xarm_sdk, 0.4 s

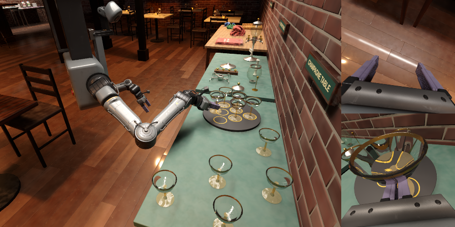R 637 -442 842, 88 -23 -42, -25 -97 0, 9. L 469 255 531, 42 -25 -87, -54 -84 -3, 94. Base. Camera -103 -1234 1450, 40 75 -53, 88 -48 -1
right.set_servo_cartesian([636.7, -441.5, 842.3, 179.7, -65.3, -14.5])
right.set_gripper_position(78)
left.set_servo_cartesian([468.5, 254.8, 530.5, -178.3, -29.3, -33.5])
left.set_gripper_position(850)
base.move(0.0, 0.0, 0.0)

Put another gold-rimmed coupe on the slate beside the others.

right.set_servo_cartesian([676.4, -396.5, 836.1, 180.2, -66.0, -13.3])
right.set_gripper_position(0)
left.set_servo_cartesian([468.1, 254.7, 530.6, -178.4, -29.3, -33.5])
base.move(-0.1, -0.1, 0.0)
